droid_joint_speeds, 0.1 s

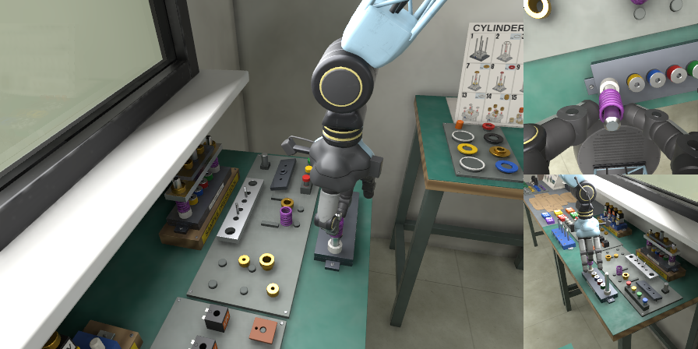R joints -7 44 -3 105 0 32 101, 709 42 103, -1 -4 -100, -10 -99 4, 21, tips 0 -23 175, 30 95 177, 0 22 178, -30 96 176. Torso joints 567. Camera 611 511 561, 37 -71 -60, -90 -42 -7

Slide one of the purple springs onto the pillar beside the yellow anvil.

[-0.01, 0.11, 0.00, -0.03, 0.01, -0.07, -0.01, 0.95, 0.000, 0.000, 0.000, 0.000, 0.000, 0.000, 0.000, 0.000, 0.000, 0.000, 0.000, 0.000, 0.000]
